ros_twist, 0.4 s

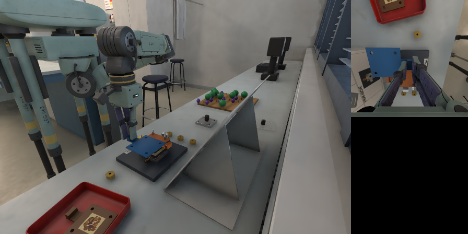R 589 -81 131, 1 0 -100, -100 1 -1, 11. Base. Camera 953 -372 386, -52 75 -42, 82 57 -1

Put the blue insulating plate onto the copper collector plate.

twist: {linear: {x: -0.094, y: 0.170, z: -0.003}, angular: {x: 0.00, y: 0.00, z: 0.00}}
gripper: {position: 0.000}
cmd_vel: {linear: {x: 0.000, y: 0.000}, angular: {z: 0.000}}
